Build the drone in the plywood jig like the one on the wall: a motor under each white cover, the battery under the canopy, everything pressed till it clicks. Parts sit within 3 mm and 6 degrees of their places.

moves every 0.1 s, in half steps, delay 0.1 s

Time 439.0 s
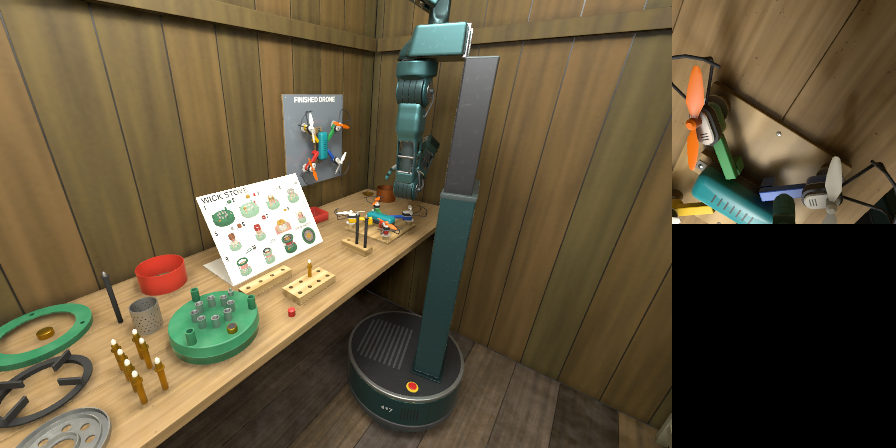C523 R583602603486597521568525431147t500415652i573542653m427542653e571584532

R502504461475548520500
R501502469472542516500
R501502478472532513500
R501502484473524510500
R502502488475518508500
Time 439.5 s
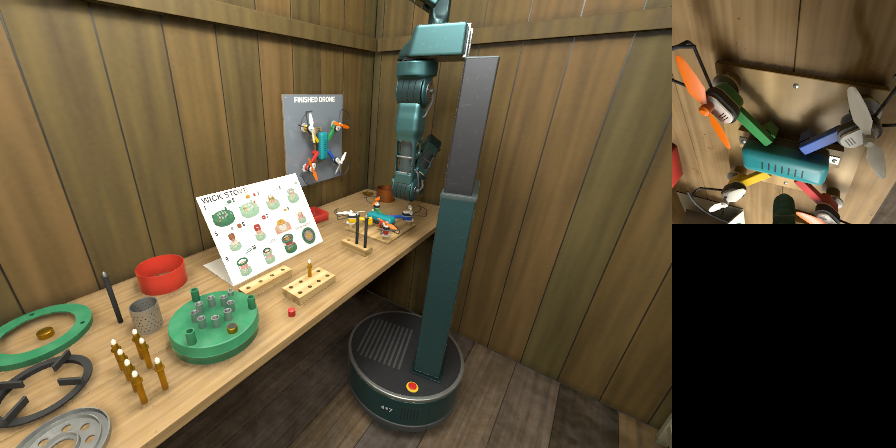C523 R583603595476597503535512407147t500415652i573542653m427542653e571584531

R501500494484510502500
hold
R500500500500500500500
hold
R496500501500498500500t500504501i497498500m503499500
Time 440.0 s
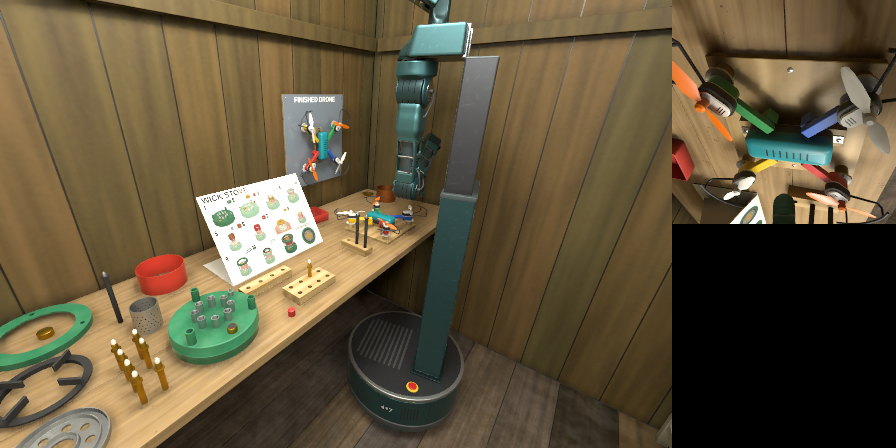C523 R584603594474597498530506405147t500415652i573542653m427542653e572584533

R483502505499494496500t500506501i495497500m504497500
R467506507501490492500t500506500
R451510512502486488500i497498499m503498499
R439512513504482485500t500502499i497498499m503498499
R430512517504480485500t500502500i497498500m503498500
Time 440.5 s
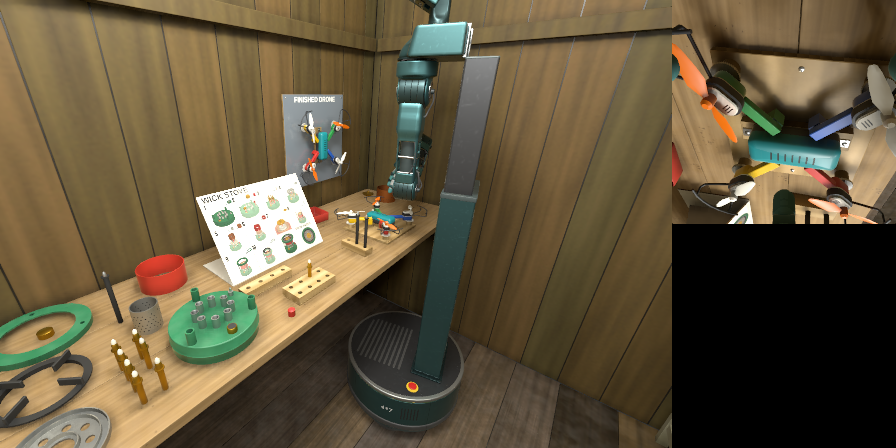C523 R574605596483599496541503409137t500422652i566538653m433539653e570584531

R422514518505478483500t500503500i496498500m504498500
R426516518506480485500t500503500i496497500m504498500
R435514514506482487500t500503500i496498500m504498500
R447510512504486489500t500503500i496498500m504498500
R461506508503490491500t500503500i496498500m504498500
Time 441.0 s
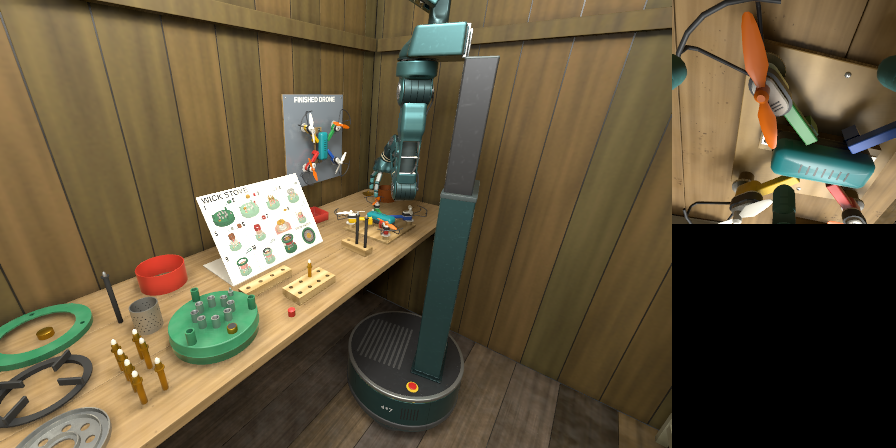C523 R555608600498600499557500418126t500427652i561535653m439535653e568584530

R479502505t500503500i496498500m504498500
Rt500503500i496498500m504498500
R500500500502500502500t500504500i496498500m504498500
Rt500504500i496498500m504498500
Rt500504500i496497500m504498500
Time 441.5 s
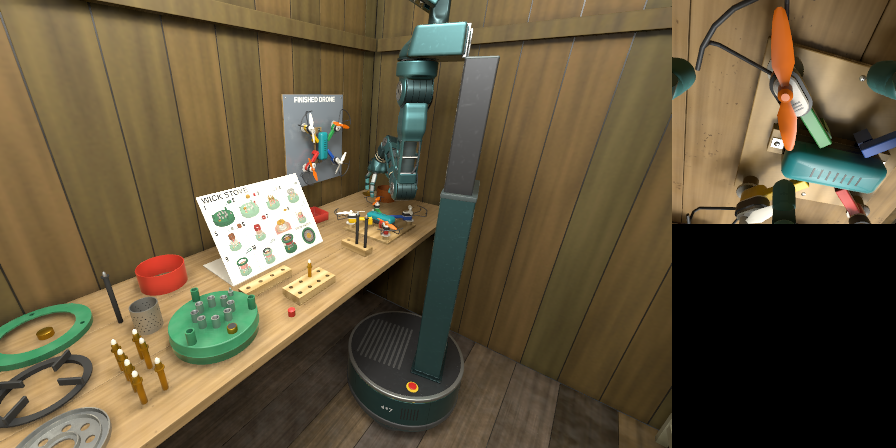C523 R553609601500600500559500419113t500433652i555532652m444532652e568584530

Rt500504500i496497500m504497500
Rt500504500i496497500m504497500
Rt500504500i496497500m504497500
Rt500504500i496497500m504497500
Rt500504500i496497500m504497500
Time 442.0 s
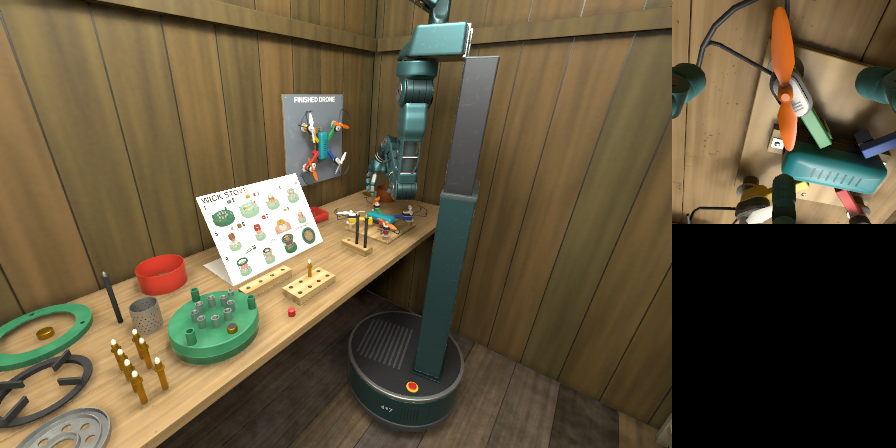C523 R553609601500600500559500419100t500439652i549528652m450529652e568584530

Rt500504500i496497500m504497500
Rt500504500i496497500m504497500
Rt500504500i496497500m504497500
Rt500503500i496497500m504497500
Rt500504500i496497500m504497500
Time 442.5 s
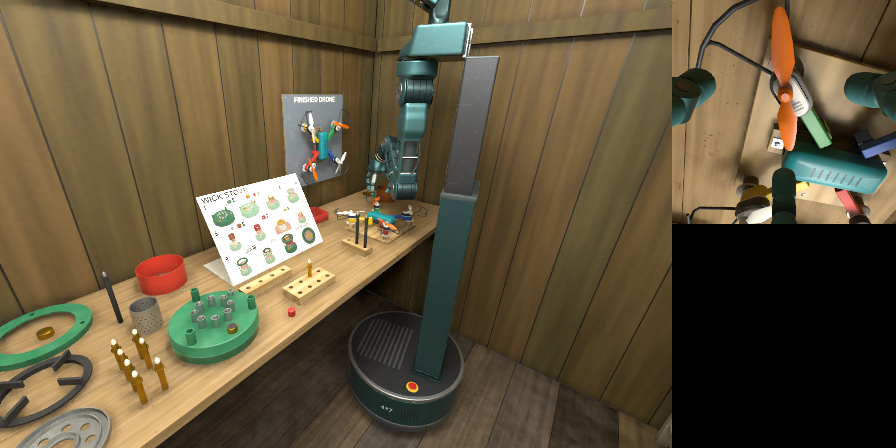C523 R553609601500600500559500419086t500445652i543525652m456525652e568584530

Rt500505500i496498500m504498500
Rt500505500i496498500m504498500
Rt500505500i496498500m504498500
Rt500505500i496498500m504498500
Rt500505500i496498500m504498500
